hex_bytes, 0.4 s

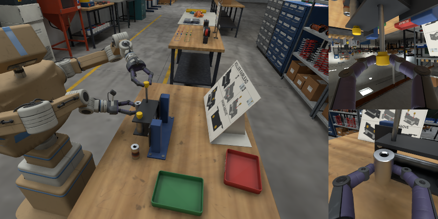R -118 525 755, 96 19 21, 22 -4 -97, 27, tips 0 -22 145, 0 22 146. L -73 385 753, 47 41 -78, 86 0 52, 19, tips 0 17 145, 0 -18 146. Base. Camera 627, 1 57 82, 100 -3 0

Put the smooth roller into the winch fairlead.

80E81C83D81177083CE74800800800800800800800800800800800800F7D800800800800800800800800800
